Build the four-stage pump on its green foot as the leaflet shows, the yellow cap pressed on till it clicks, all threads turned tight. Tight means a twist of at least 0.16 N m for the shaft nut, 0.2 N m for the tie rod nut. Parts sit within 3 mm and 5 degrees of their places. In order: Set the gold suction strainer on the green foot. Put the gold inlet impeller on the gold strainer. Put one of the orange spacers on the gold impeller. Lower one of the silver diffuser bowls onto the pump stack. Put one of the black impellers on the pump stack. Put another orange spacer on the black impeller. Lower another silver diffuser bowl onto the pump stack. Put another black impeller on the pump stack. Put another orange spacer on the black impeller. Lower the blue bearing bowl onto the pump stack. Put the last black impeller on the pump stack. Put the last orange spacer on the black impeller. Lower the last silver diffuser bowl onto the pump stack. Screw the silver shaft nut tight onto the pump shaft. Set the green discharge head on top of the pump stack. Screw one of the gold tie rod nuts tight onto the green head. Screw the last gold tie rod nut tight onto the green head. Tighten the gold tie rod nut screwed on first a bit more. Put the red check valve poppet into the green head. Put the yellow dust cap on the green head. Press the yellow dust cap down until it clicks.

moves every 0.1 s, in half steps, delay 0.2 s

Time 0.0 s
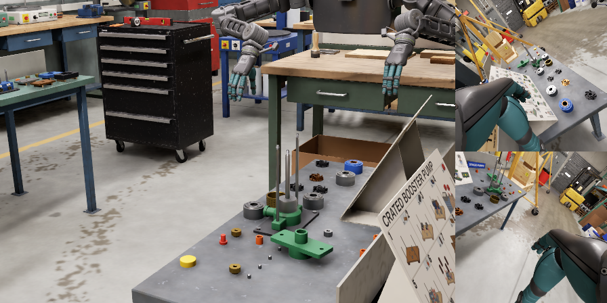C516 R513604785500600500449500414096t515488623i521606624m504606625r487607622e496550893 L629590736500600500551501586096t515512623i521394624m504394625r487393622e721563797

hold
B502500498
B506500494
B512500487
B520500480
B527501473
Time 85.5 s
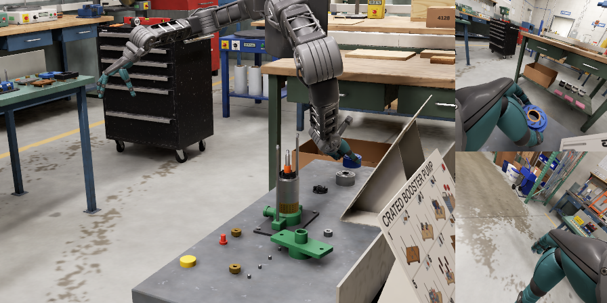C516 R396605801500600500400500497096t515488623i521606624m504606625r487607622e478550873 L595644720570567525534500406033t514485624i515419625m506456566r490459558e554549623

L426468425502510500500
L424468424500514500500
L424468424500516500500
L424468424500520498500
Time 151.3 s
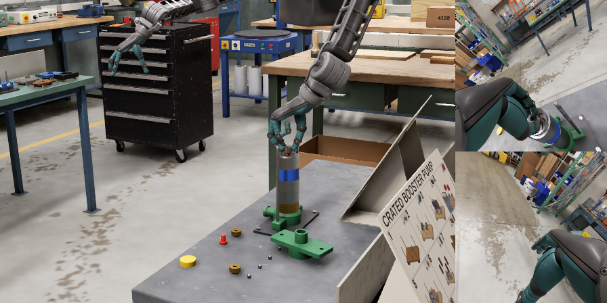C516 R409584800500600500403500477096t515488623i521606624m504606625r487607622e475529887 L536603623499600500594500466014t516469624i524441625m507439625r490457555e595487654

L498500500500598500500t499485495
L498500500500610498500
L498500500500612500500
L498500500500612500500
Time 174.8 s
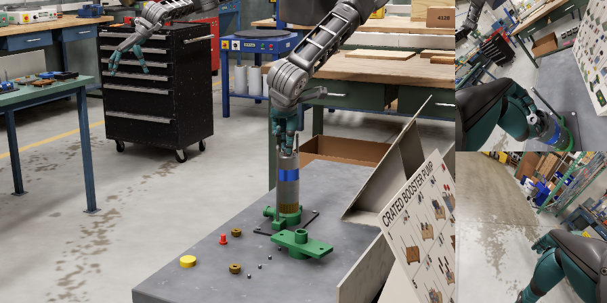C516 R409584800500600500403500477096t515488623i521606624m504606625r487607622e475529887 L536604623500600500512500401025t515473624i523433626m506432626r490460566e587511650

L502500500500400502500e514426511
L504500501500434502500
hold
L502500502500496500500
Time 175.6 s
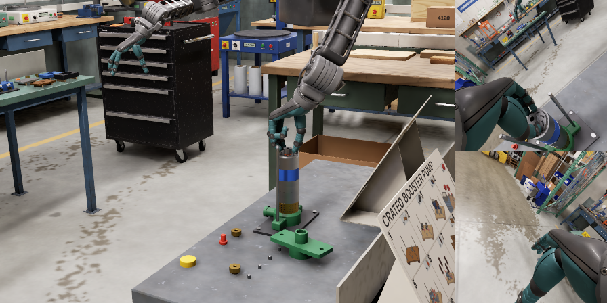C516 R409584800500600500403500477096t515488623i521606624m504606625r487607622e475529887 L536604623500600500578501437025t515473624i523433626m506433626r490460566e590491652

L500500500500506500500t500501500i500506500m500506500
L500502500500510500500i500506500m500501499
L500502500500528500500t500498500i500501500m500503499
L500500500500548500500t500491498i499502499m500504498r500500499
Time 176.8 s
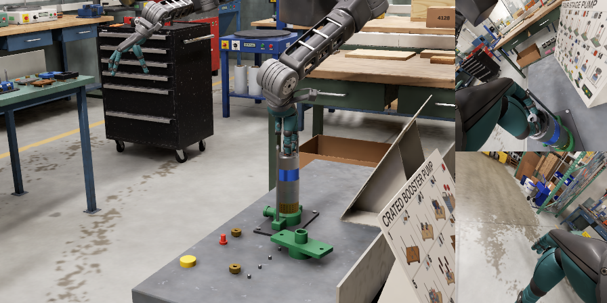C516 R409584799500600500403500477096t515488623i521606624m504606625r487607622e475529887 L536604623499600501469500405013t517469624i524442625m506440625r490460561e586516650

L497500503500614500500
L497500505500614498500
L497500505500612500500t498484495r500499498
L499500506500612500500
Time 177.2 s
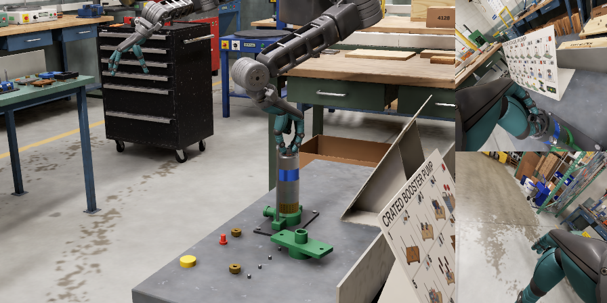C516 R409584799500600500403500477096t515488623i521606624m504606625r487607622e475529887 L536604622500600500411500455013t517469624i524442625m506440625r490459557e583521651

L499500506502614500500
L501500506502614498500
L501500506502612500500
L503500507502612500500
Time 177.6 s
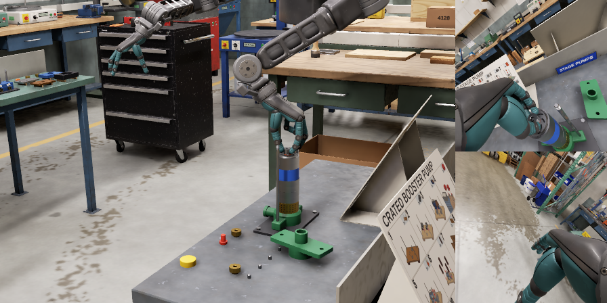C516 R409584799500600500403500477096t515488623i521606624m504606625r487607622e475529887 L536604622500600500405500531013t517469624i524441625m506440625r490458556e586513650

L503500505502614500500
L503500505502614500500
L503500505502612500500e504412519
L505500505500604500500
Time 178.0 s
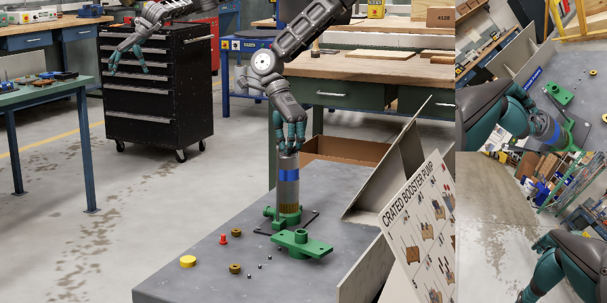C516 R409584800500600500403500477096t515488623i521606624m504606625r487607622e475529887 L536604623500600500455500589013t516469624i524441625m506440625r490458556e589496651

L505500505502570500500
L505500505502530498500
hold
hold
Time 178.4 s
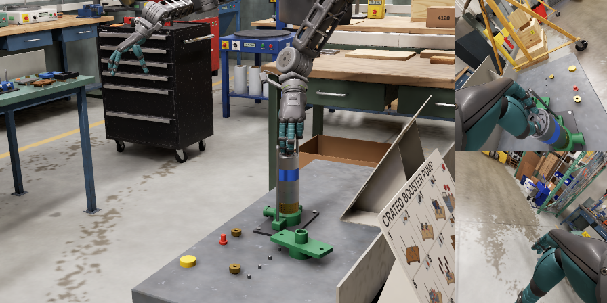C516 R409584800500600500403500477096t515488623i521606624m504606625r487607622e475529887 L535604623500600500512500599013t516468624i524441625m506439625r490458556e589482654

L505500503502496500500t498489497i498506498m500506498r500499500
L503500503502486500500t499496499i499502499m500502499
L503500503502452500500t500501500i500499500m500499500r500501500
L503500503500414500500t500503500i500497500m500497500r500501500
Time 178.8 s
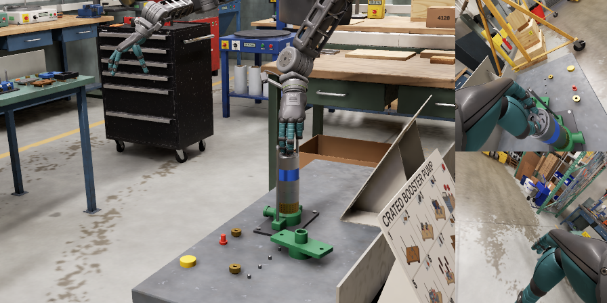C516 R409584800500600500403500477096t515488623i521606624m504606625r487607622e475529887 L535604623500600500512500599014t516468624i524441625m506439626r490457556e589481654

L503502503500394500500t501505500i500495500m500495500
L502502502502390500500t500505500i500493500m500495500r500501504
L500500502502392498500t499502500i499495500r500501507
L500500500500392498500i499498500r500501508
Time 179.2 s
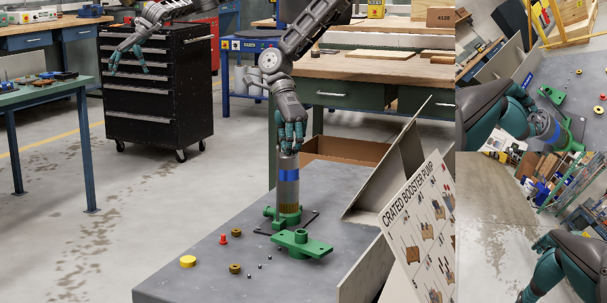C516 R409584800500600500403500477096t515488623i521606624m504606625r487607622e475529887 L536604623499600500454500589022t516473624i524436626m506435626r490458556e589491652

L500500500500392498500
L500500500500392498500t500499500m501500500r500500503
L500500500500392498500r500500502
L500500500500392500500
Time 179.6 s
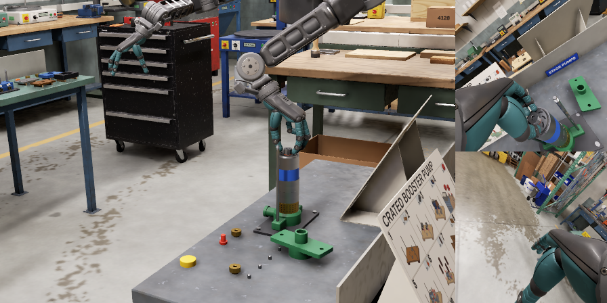C516 R409584800500600500403500477096t515488623i521606624m504606625r487607622e475529887 L536604623500600501405499532026t515474624i523433626m506433626r490460564e587508650

L502500500498392500500
L502500498498392500500
L500500498500392498500
L500500498500392500500
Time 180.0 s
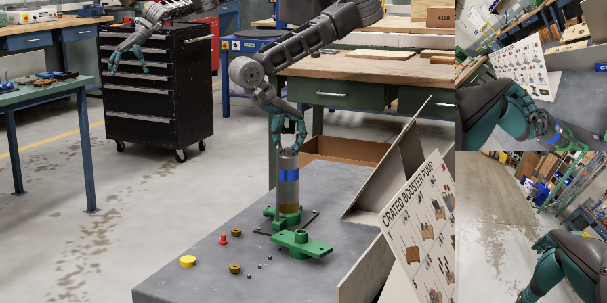C516 R409584800500600500403500477096t515488623i521606624m504606625r487607622e475529887 L536604623499600500406499466026t515473624i523433626m507433626r490460566e584520650

L502500500500392500500
L502500498500392500500
L500500498500392500500
L500500500500392500500
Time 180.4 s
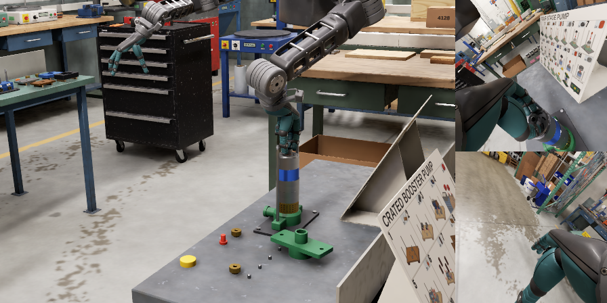C516 R409584800500600500403500477096t515488623i521606624m504606625r487607622e475529887 L536604623500600500465500406026t515473624i523433626m507433626r490460566e585519651

L500500500500392500500
L502500500500392500500e507402506
L502500500500390500500
L504500501500398500500
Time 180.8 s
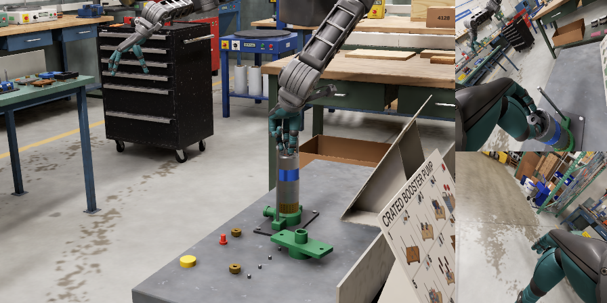C516 R409584800500600500403500477096t515488623i521606624m504606625r487607622e475529887 L535604623500600501539501408026t515473624i523433626m507433626r490460566e587504650

L506502499498434500500
L506500501498472500500
L502500502
hold
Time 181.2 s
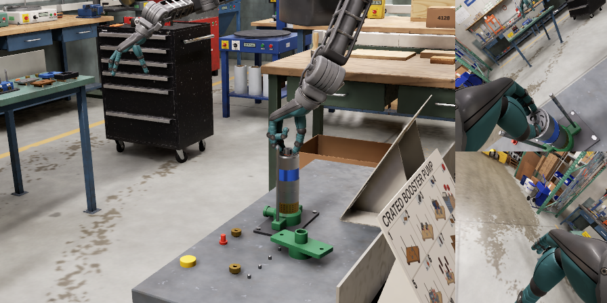C516 R410584800500600500403500477096t515488623i521606624m504606625r487607622e475529887 L536604623500600500583500445026t515473624i523433626m507433626r490460566e589489652

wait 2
L500500500500502500500t500495500i500506500m500506500
L498500500500504500500
L498500500500506500500t500495500i500506500m500506500
L500500500500510500500t499500500i500506500m500501499
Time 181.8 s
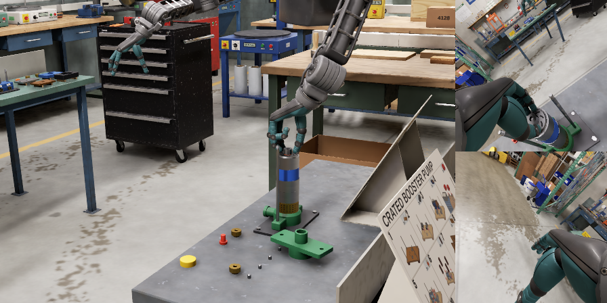C516 R409584800500600500403500477096t515488623i521606624m504606625r487607622e475529887 L536604623500600500584500445023t515472624i523434626m507434626r490460566e589489652

L500500500500528500500i500506500
L500500500500550500500t500496499i500502499m499504499
L498500500500578502500t501490497i499503498m499507498r500500499
L498500500500598500500t501484496i499505498m499508498r500500497
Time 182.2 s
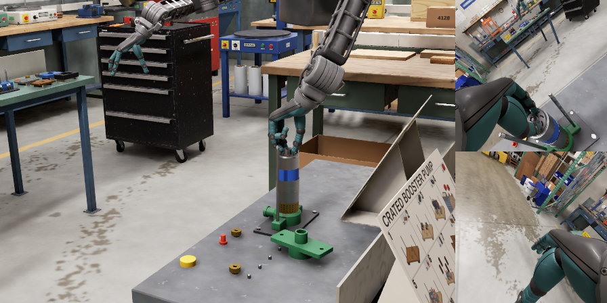C516 R409584800500600500403500477096t515488623i521606624m504606625r487607622e475529887 L536604623500600500578500437017t515471625i524441626m507437626r490460566e589490652

L498500500500610500500t500482495i499507498m500507497
L498500500500614500500t499482494r500500497
L498500502500614500500t498483495m500507497r500500497
L498500502500614498500
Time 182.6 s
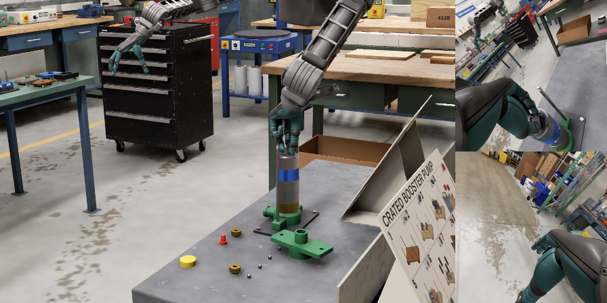C516 R410584799500600500403500477096t515488623i521606624m504606625r487607622e475529887 L536604623499600500525500403014t517469625i524442625m506440625r490459563e588504650

L495500503500614498500r500500497
L495500503500614500500
L497500505500616500500t497484495r500499497
L497500505500616500500
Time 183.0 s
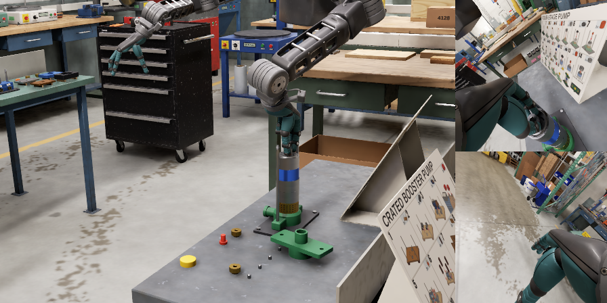C516 R409584799500600500403500477096t515488623i521606624m504606625r487607622e475529887 L536604623500600500449500414013t517469625i524442625m506440625r490459560e584521651

L497500505500616500500
L499500506500616500500r500499498
L499500506500616500500
L501500506502616498500
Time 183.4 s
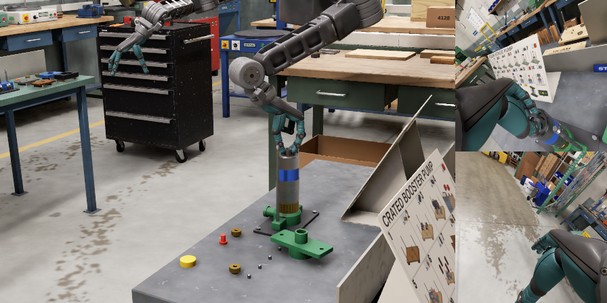C516 R409584799500600500403500477096t515488623i521606624m504606625r487607622e475529887 L536604622500600500403500477013t517469625i524442626m506440625r490458557e584519650

L501500506502614498500
L503500507502614498500
L503500507502616500500
L505500507502616500500t496484494r500499500e507400516
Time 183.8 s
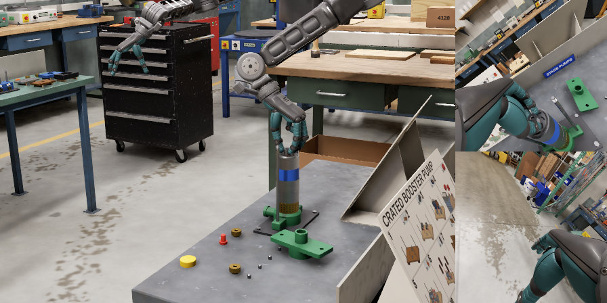C516 R409584799500600500403500477096t515488623i521606624m504606625r487607622e475529887 L536604622500600500415500553014t517469625i524441626m506439626r490458556e588506650

L505500505500616500500
L505500505500608500500
L507500506502570498500
L507500504502528498500
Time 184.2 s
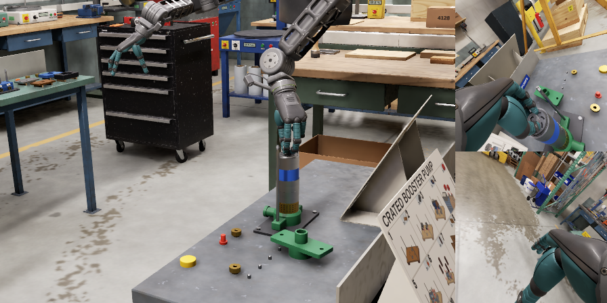C516 R409584800500600500403500477096t515488623i521606624m504606625r487607622e475529887 L535605623500600499480501598014t516469624i524442626m506439626r490457556e589487652

hold
hold
L505500503502496500500t498489497i499505498m500507497
L505500503502488500500t499496499i499502499m500502499
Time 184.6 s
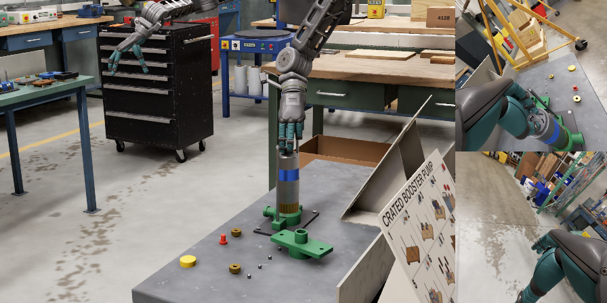C516 R409584800500600500403500477096t515488623i521606624m504606625r487607622e475529887 L535605623500600499511501599014t515468624i524441626m506439626r490457556e589481654

L506500501500452500500t500501500i500499500m500499500
L504502501500414500500t500503500i500497500m500497500
L503502503502394498500t500504500i500495500m500495500
L502500502502390498500t500505500i499493500r500502504
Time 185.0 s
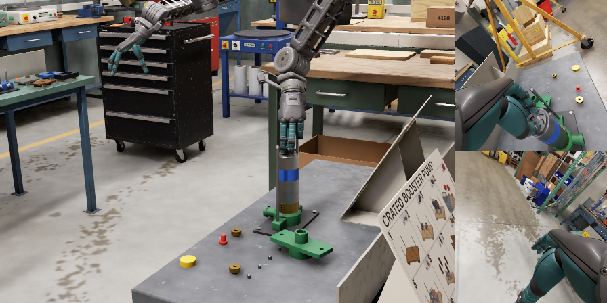C516 R409584800500600500403500477096t515488623i521606624m504606625r487607622e475529887 L536604623499600499497501600016t515470624i524440626m506438626r490457556e589483653

L500500502500390500500t500502500i499494500r500503506
L500500502500390500500i500498500r500502508
L500500502500392498500t500499500m500500499
L500500500500392498500r500500504
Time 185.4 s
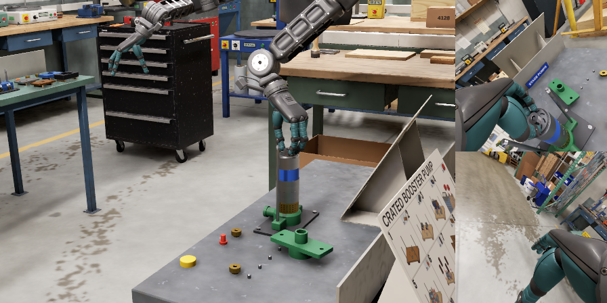C516 R409584800500600500403500477096t515488623i521606624m504606625r487607622e475529887 L536604623499600500429500570027t515474624i524433626m506433626r490459559e588500650

L500500500500392500500
L500500498500392500500
L500500498500392498500
L500500498500392498500
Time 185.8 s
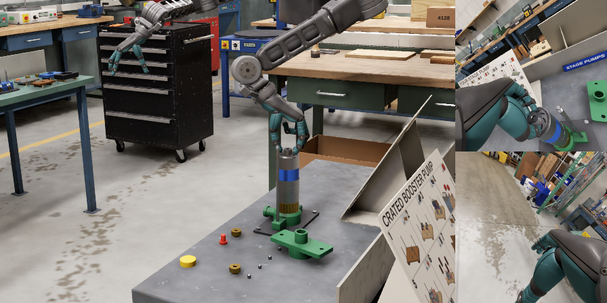C516 R409584800500600500403500477096t515488623i521606624m504606625r487607622e475529887 L536605623499600500400499501026t515474624i524433626m506433625r490460565e585516650

L502500500500392500500
L502500498498392500500
L502500498498392500500
L500500500500390500500
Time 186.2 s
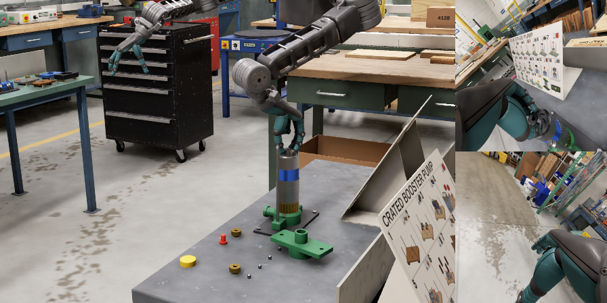C516 R409584800500600500403500477096t515488623i521606624m504606625r487607622e475529887 L536604623500600501427500431026t515474624i524433626m506433625r490460566e583522651

L500500500500390500500
L500500500500392500500
L500500500500392502500
L500500500500390502500
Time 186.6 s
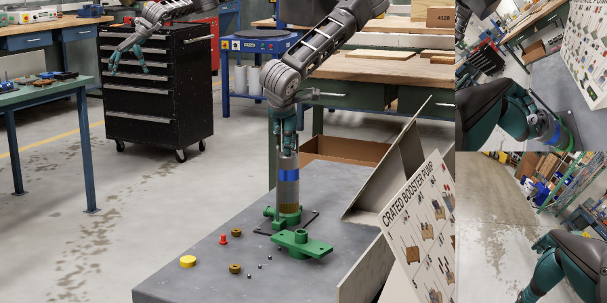C516 R409584800500600500403500477096t515488623i521606624m504606625r487607622e475529887 L536605623500600500496500400026t515474624i524433626m506433625r490460566e587513650

L502500500500390500500
L504500501500398500500
L506500501500434500500
L506500501500472500500
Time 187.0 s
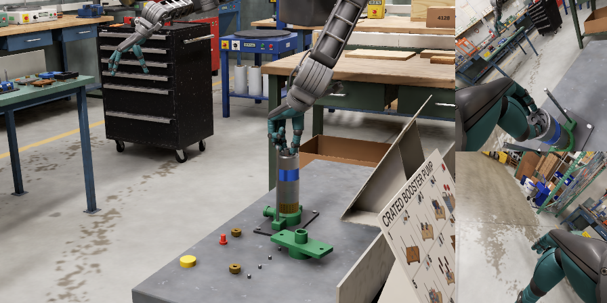C516 R409584800500600500403500477096t515488623i521606624m504606625r487607622e475529887 L535605623500600500567500425026t515474624i524433626m506433625r490460566e587493651

hold
hold
Lt500495500i500506500m500504500
L498500500500504500500
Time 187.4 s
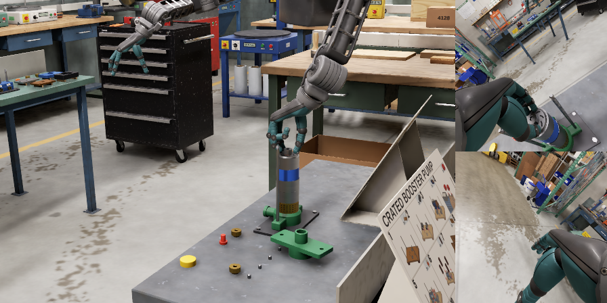C516 R409584800500600500403500477096t515488623i521606624m504606625r487607622e475529887 L536604623500600500586500449026t515474624i524433626m506433625r490460566e588487652

L498500500500506500500t500495500i500507499m500504500
L500500500500512500500t500498500i500507499m500505500
L500500500500528502500t500501500m500502500
L498500500500548500500t500496499i499501500
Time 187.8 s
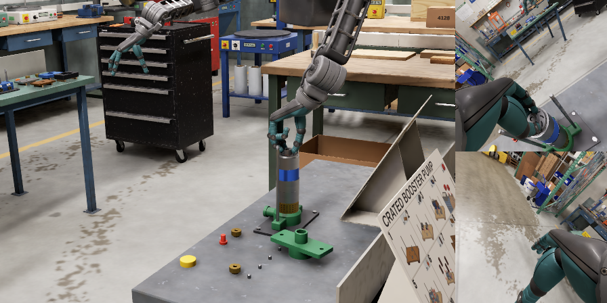C516 R409584800500600500403500477096t515488623i521606624m504606625r487607622e475529887 L536605623500600500584500446017t515470625i524439625m506437625r490460566e588488652

L498502500500576500500t500488497i498502499m500502499r500500498
L500500502500596500500t501482495i498505498m500505498r500500497
L500500502500606500500i499507497m500505497
L498500502500608500500t500483494i499508497m500506497r500500497
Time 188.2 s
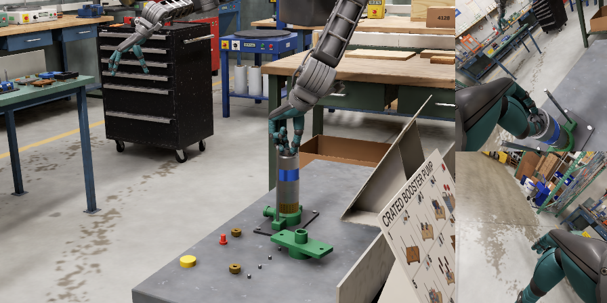C516 R410584799500600500403500477096t515488623i521606624m504606625r487607622e475529887 L536605623499600500556500417015t516469625i524440626m506438625r490460564e587494651

L498500502500608500500r500500497
L498500502500608500500e487592505
L497500503500610498500t499483495r500500497
L495500503500604498500
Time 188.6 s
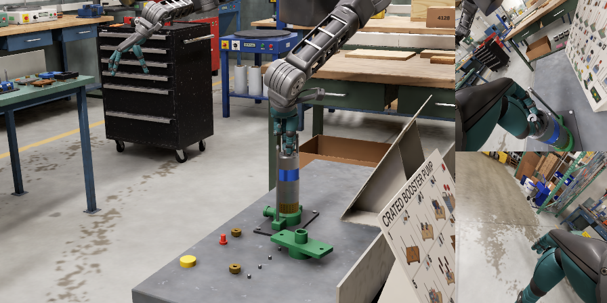C516 R409584799500600500403500477096t515488623i521606624m504606625r487607622e475529887 L536605623499600500494500400013t517469624i524442625m506439625r490459561e587513650

L497500503500568500500
L497500505500528500500r500499498
hold
hold
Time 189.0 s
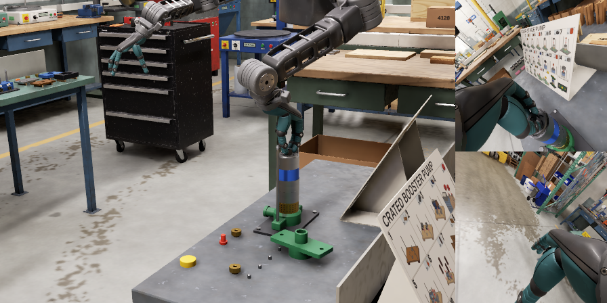C516 R409584799500600500403500477096t515488623i521606624m504606625r487607622e475529887 L536605622500600500433500426013t517468624i524442625m506439625r490459558e584522651

L499502506502530500500t499480493i498508497m499507497r500499499
L497502505502560500500t500472489i498512496m499511495r499498499
L496504507500576500500t500471488
L498504508500576500500m500511495
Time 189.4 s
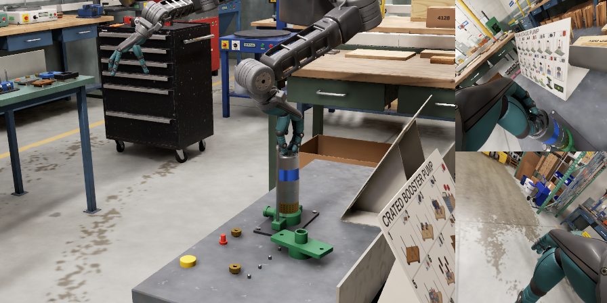C516 R409584799500600500403500477096t515488623i521606624m504606625r487607622e475529887 L536605622500600500424500435013t517468624i524442625m506439624r490458556e584522651

L500504508502576500500m500512495
L502504509502572500500
L502504511502548500500
hold
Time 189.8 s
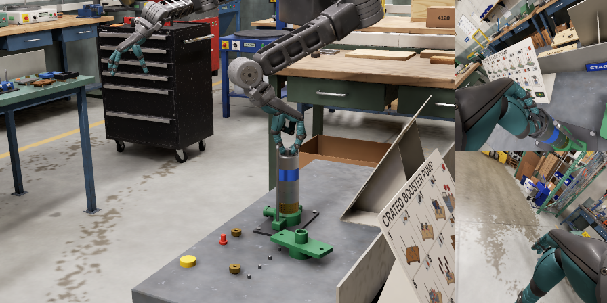C516 R409584799500600500403500477096t515488623i521606624m504606625r487607622e475529887 L536605622500600500402500482012t517467624i525442625m506439625r489457556e584520651

L502504509
hold
L502504509502506500500t498473488i496512495
L502504509502530500500
L502504509502554498500
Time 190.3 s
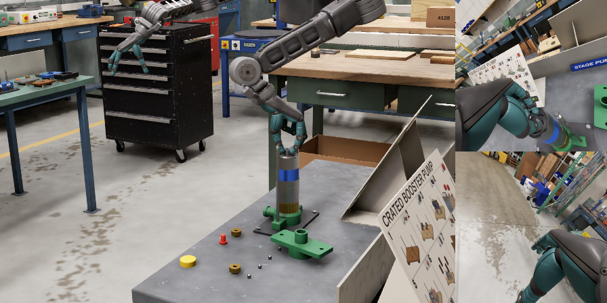C516 R409584799500600500403500477096t515488623i521606624m504606625r487607622e475529887 L536605622500600500400500497012t517467624i525442625m506439625r489457556e585517650

L502504509502568498500
L504504509502566500500
L504504509502544500500
L504504509502520500500
